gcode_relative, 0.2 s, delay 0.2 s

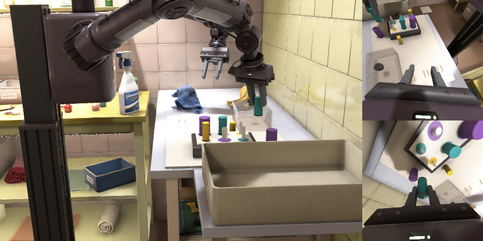R 584 -154 158, 24 20 -95, -65 76 0, 27. L 500 179 186, -32 -58 -75, -88 48 0, 43. Base. Camera 185 -1326 457, 12 95 -28, 99 -13 -2

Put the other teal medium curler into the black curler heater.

T1 G91 G1 X-19.0 Y-14.3 Z0.3 A0.0 B0.0 C0.0 S20.6
T2 G91 G1 X-0.2 Y-0.4 Z0.2
